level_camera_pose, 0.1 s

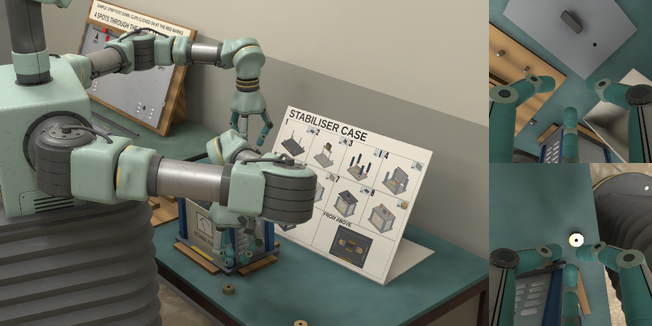R -46 822 1345, 0 100 -1, -99 0 11, 18, tips 0 -19 143, 14 8 142, -14 8 142. L -11 773 1846, -1 100 0, 96 1 28, 41, tips 0 28 147, 24 -14 147, -25 -15 146. Base. Camera 909, -1 41 91, 100 3 0
R489705586500600499401500511018t500500500i500500500m500500500 L497693712499600500596501528041t500500500i500500500m500500500 B500500500

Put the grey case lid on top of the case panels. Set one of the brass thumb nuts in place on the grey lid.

R485717588500600500401500511042t500490504i512506505m488507505 L501705726500600500584499554041
